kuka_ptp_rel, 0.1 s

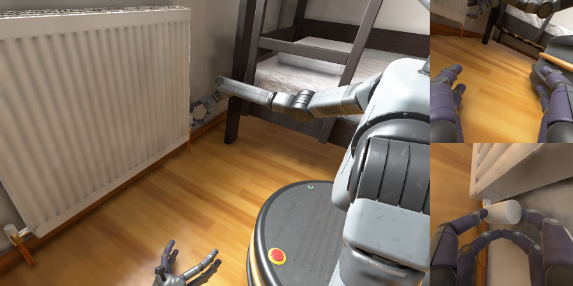R joints 49 28 -26 48 71 -58 -24, 893 -350 218, 55 46 -70, 77 5 63, 50, tips 23 -35 176, 22 34 176, -22 7 168, -22 -7 168. L joints -11 24 6 79 112 -92 3, 433 209 91, 13 -99 -7, -92 -14 37, 151, tips 22 88 176, 22 -88 176, -22 -88 176, -22 88 176. Torso joints 44. Camera 157 585 862, 43 -71 -56, -83 -56 7

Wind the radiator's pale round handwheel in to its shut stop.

R: PTP_REL {A1 -3.59, A2 0.20, A3 0.87, A4 5.29, A5 -6.13, A6 2.32, A7 9.00}
R: GRIP(33.8)
R: SET_thumb({thumb_x 0.2, thumb_y 1.0, thumb_z -0.2})
R: SET_index({index_x 0.0, index_y -1.4, index_z -0.8})
L: PTP_REL {A1 0.03, A2 -0.01, A3 -0.02, A4 -0.06, A5 -0.01, A6 -0.01, A7 -0.03}
